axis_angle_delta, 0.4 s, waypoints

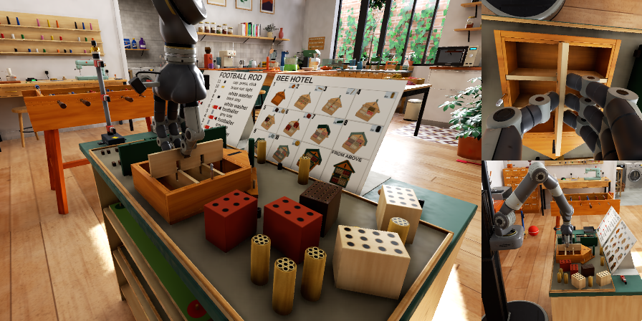R 491 147 130, 0 10 -99, 9 99 10, 4, tips 0 -15 175, 30 13 178, 0 13 177, -30 12 177. Camera 186 -328 309, 67 65 -36, 69 -72 0

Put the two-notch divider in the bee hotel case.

position: 0.0 0.0 -0.6; rotation: 0.90 -0.42 0.04 0.7; gripper: 0.0; thumb: 0.0 0.6 -0.2; index: 0.0 -0.4 -0.1; middle: 0.0 -0.2 -0.1; ring: 0.0 -0.3 -0.1
